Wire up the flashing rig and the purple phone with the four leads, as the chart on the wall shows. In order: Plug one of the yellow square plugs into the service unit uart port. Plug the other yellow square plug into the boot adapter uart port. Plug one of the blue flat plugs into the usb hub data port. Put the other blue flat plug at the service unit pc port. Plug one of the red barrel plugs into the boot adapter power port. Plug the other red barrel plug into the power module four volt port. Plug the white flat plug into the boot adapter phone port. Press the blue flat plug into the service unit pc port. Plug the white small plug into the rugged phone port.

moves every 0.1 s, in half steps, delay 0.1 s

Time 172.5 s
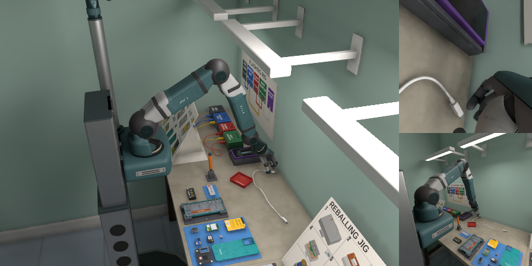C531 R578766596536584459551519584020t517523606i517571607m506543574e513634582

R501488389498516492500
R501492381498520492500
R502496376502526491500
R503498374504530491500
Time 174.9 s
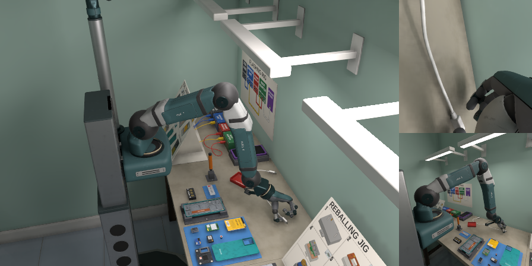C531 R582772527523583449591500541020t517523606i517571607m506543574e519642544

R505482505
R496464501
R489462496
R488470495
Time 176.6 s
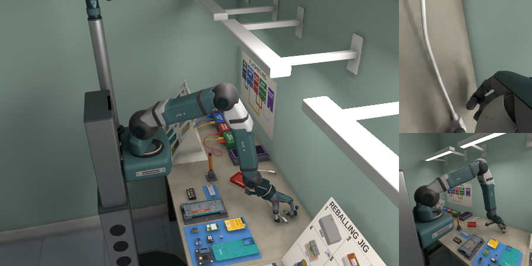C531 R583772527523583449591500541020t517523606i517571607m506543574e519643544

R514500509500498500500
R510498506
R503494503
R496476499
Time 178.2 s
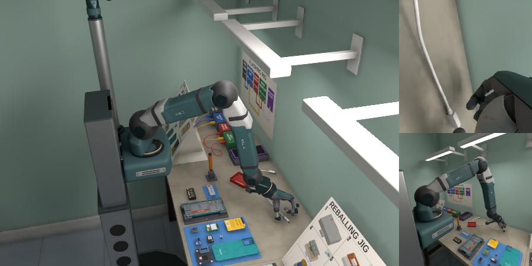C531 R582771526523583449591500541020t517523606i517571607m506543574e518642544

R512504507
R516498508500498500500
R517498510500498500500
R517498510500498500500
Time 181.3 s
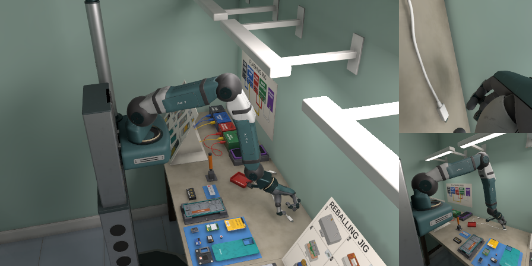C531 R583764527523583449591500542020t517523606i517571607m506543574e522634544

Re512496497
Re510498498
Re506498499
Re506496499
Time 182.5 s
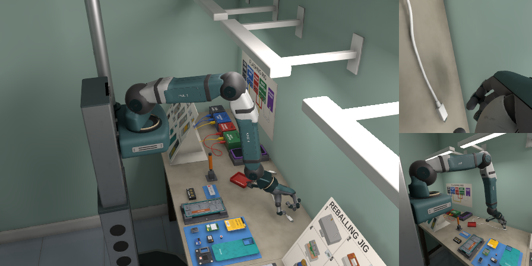C531 R583764527523583449591500542020t517523606i517571607m506543574e525633543

hold
hold
hold
R481496523498494499500
R462494548495488497500
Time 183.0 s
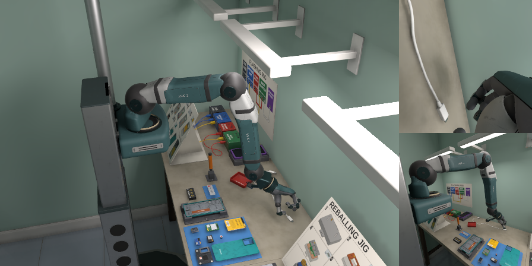C531 R582764529525582449590500543020t517523606i517571607m506543574e525632544

R448492568495484495500
R440492578494480493500
R435490583492476492500
R432492586492474492500
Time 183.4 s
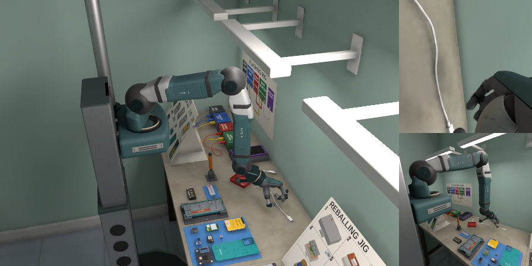C531 R570761545536578449583499556020t517523606i517571607m506543574e525630553

R432492588492474494500
R432492588492472494500
R433492590494470491500
R432492588494470491500
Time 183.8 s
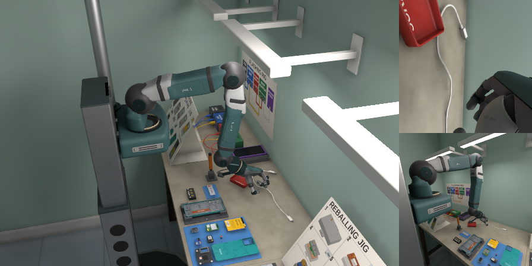C531 R555759564551573454569498572020t517523606i517571607m506543574e526631567

R435492583494470491500
R440492578494472491500
R449494570496474493500
R456496558497478495500
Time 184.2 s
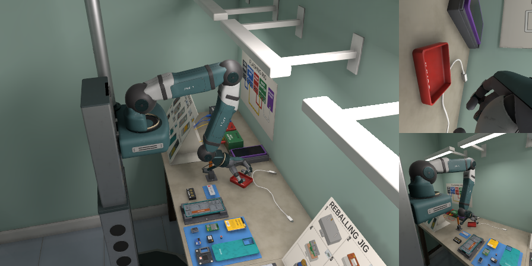C531 R544757580563568462554498584020t517523606i517571607m506543574e524635582

R473498535499486496500
hold
hold
hold
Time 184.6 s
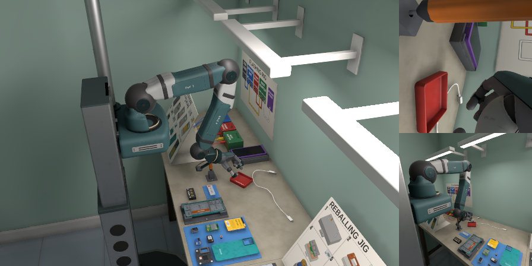C531 R540757586567566466547498588020t517523606i517571607m506543574e523637586

B504500500
B515500500
B530500500
B544500500
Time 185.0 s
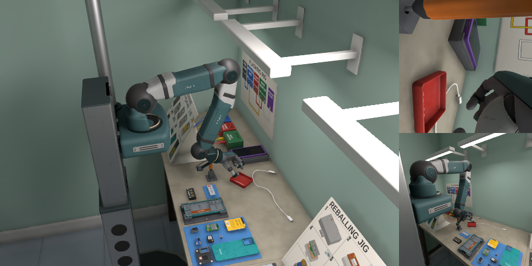C531 R543756587567566466547497588020t517523606i517571607m506543574e529637588

B552500501
R502500500 B554500501
B550500501
B542500501
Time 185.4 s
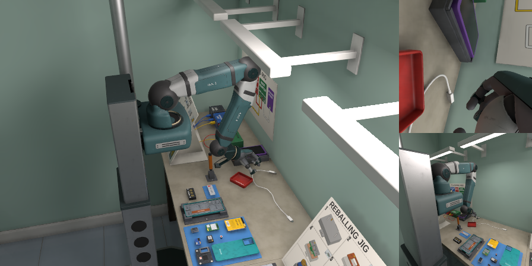C531 R566757593567566467547498588020t517523606i517571607m506543574e551637594

B529500500
B513500500
hold
hold
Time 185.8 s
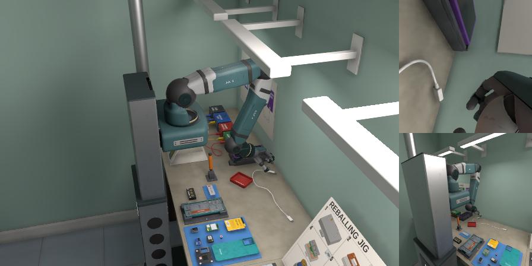C531 R575757595567566467547498588020t517523606i517571607m506543574e559637596

hold
hold
hold
hold
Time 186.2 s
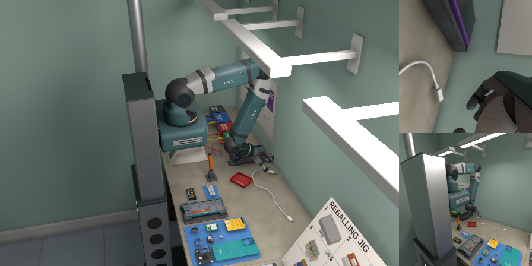C531 R575757595567566467546498589020t517523606i517571607m506543574e559637596

hold
hold
R504508507500498500500t500504500i500495500
R506514515500496500500
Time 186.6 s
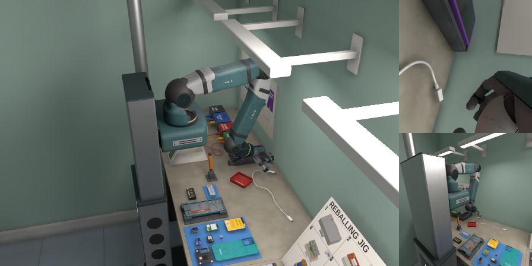C531 R576757596567566467546497589019t517523606i517570607m506543574e559637596

R507518519499496502500
R509518520499496502500t500502500i500495500
R509516520498494500500t500502500
R507516519i501495500
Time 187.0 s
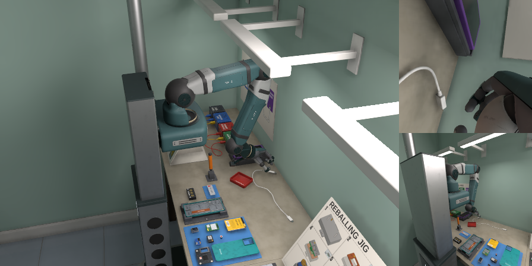C531 R577761600568566469543499590012t517527607i518564608m506543574e558640599

R507516519500496502500t501503500i501495500
R507516519500496502500t501504500i501495500
R507516519498496500500i500495500
R508514517498496500500t500504500i500495500
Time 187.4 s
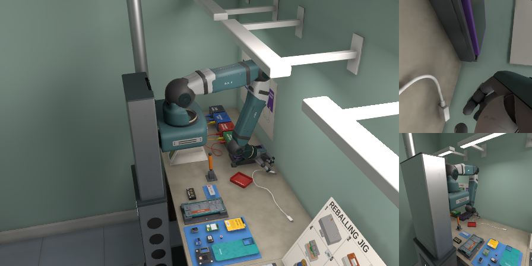C531 R579765604568567470540500592006t518531607i519559608m506543574e557642601

R505510511t500503500i500495500
Rt500503500i501495500
Rt500504500i501495500
hold
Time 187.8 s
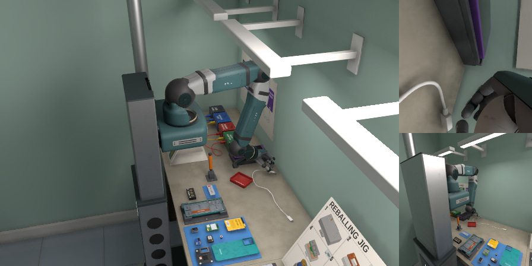C531 R580766606569567471539500592000t518535607i519553608m506543574e557643602

R500500502500500500500t500496500i499510500
R502504508500498500500
R503508514
R505510511500498500500
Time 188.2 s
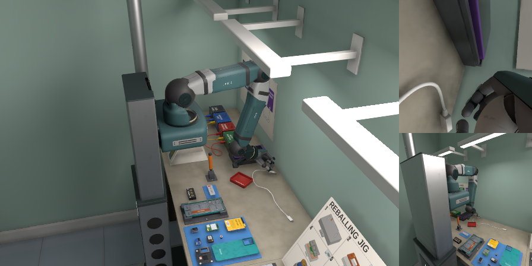C531 R580767607569567472538500593005t518532607i519561608m506543574e557643603

R504510507
R501510504
R500508502
R497506497
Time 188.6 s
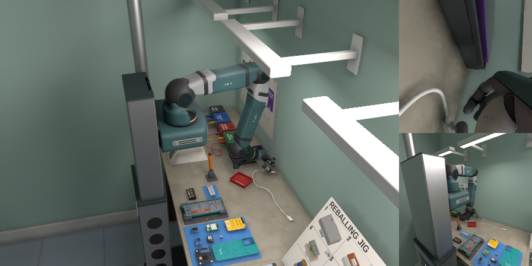C531 R581769608569567472537500593006t517532606i518563608m506543574e557645604

R496506491500502500500
R495508489
R495508489500502500500
R496510491t503498502
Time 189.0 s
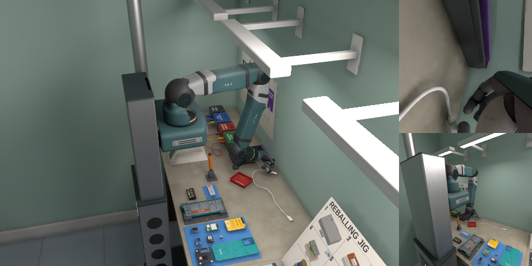C531 R580770606569567471538500592006t516532606i518563608m506543574e557646603

R499508494500502500500t501499500
R497504495
R497504495
hold
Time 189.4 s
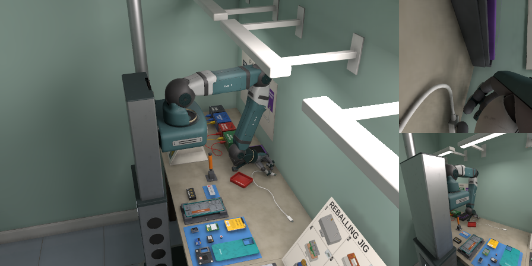C531 R579771605568567471539500592007t517531606i518563608m506543574e557648602

Rt501500501
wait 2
R499500496
R499500494500502500500t501499501
R499502494
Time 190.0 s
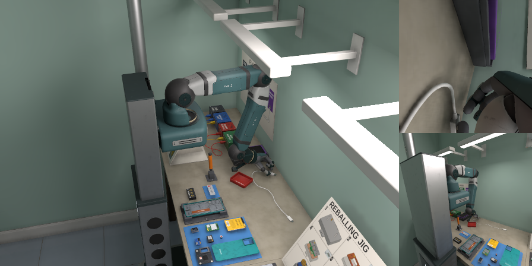C531 R579771604568567470540500592006t517532606i518563608m506543574e558648602

R498502492t501498501
R498504492500502500500
R499508494t502498502
R500510498
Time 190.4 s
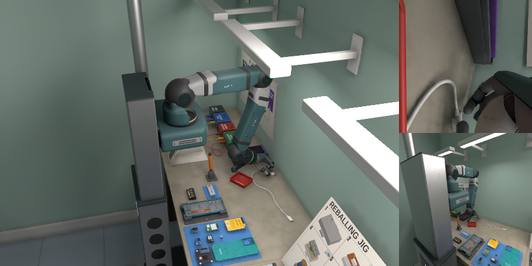C531 R578771603568567470541500591006t516532605i518563608m506543574e558648601

R500514498t503497503
R502516500
R506518501t505497503
Rt501500500
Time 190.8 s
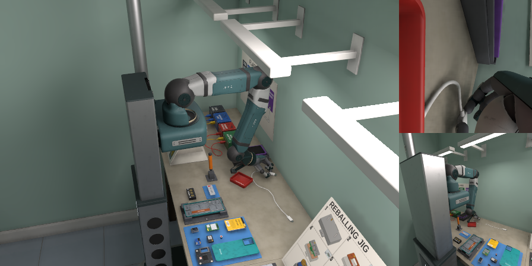C531 R578773603568567469541500591007t517530607i518562607m506543574e558650601

hold
Ri499501501
Rt502500501
Rt502505500i500496501
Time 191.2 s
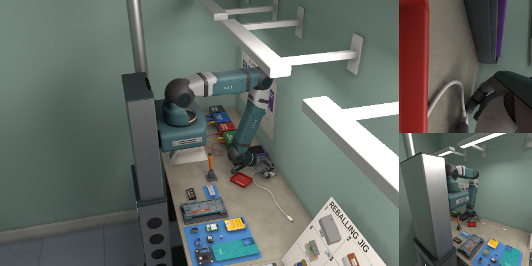C531 R578773603568567470541500591007t517531606i518562607m506543574e558650601

Rt501505500
hold
R500508498500500500500t501503498i500497498
Rt502512494i502489494m500500497
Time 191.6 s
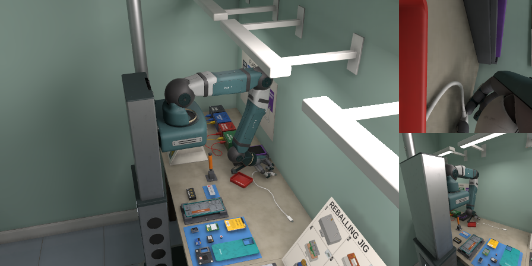C531 R579773603568567470541500591004t516533607i518560607m506543574e558651601

Rt504519489i504482489
R500506498t504521487i504480488m500500497
Rt504522487m500500497
Rm500500497
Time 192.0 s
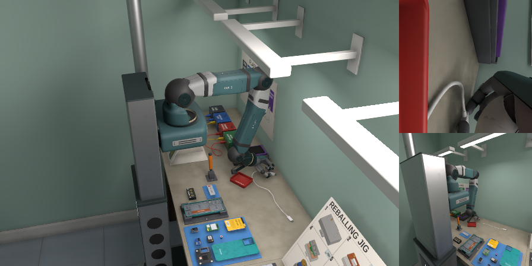C531 R579773603568567470541500591004t517534606i519561607m506543570e558651601

Ri504479487m500500497
Rm500500497
hold
Rm500500497
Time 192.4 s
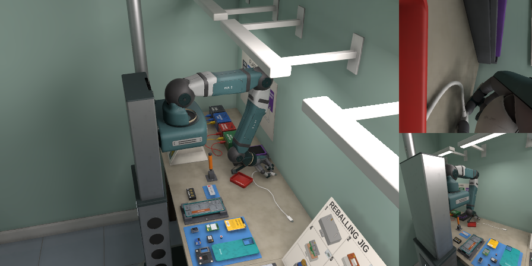C531 R579773603568567470541500591004t517534606i518561607m506543567e558651601

R500502500
R499482502
R496456511500498500500m500501498
R492434535502492501500t502519488i503483489m500501498
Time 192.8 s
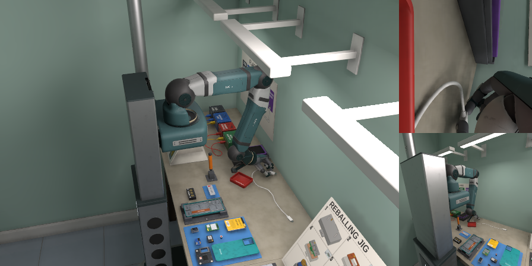C531 R578767605568567471539500592004t517533607i519560608m506544564e558646602

R487430559505488503500t502515491i503486492m500501497
R482438574505484505500t502513493i502488494m500501498
R477448584505482505500t502515491i503486492
R469458587505480505500t501513493i502488494
